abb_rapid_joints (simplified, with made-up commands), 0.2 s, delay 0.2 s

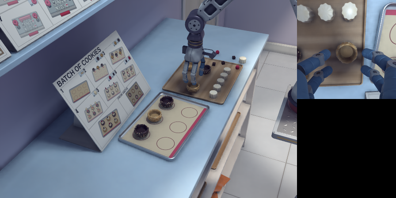R joints -11 22 117 0 41 -79, 755 89 936, 0 1 -100, 1 100 1, 58, tips 19 -37 146, 18 37 146, -18 36 146, -18 -37 146. Torso joints 385. Camera 328 1240 1743, 39 -69 -60, -88 -46 -5
MoveAbsJ [-10.7,21.6,117.2,0.4,40.9,-79.1], v10, fine, tool0;
g_MoveTo 57.6;
Set_thumb [18.8,-36.8,146.2];
Set_index [18.4,36.8,146.3];
Set_middle [-18.4,36.4,146.2];
Set_ring [-18.4,-36.9,146.2];
Set_torso [384.7];

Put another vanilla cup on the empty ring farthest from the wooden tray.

MoveAbsJ [-10.7,25.6,118.6,0.4,35.5,-79.2], v100, fine, tool0;
g_MoveTo 56.4;
Set_thumb [18.8,-35.8,146.2];
Set_index [18.4,35.8,146.2];
Set_middle [-18.4,35.4,146.1];
Set_ring [-18.4,-35.9,146.2];
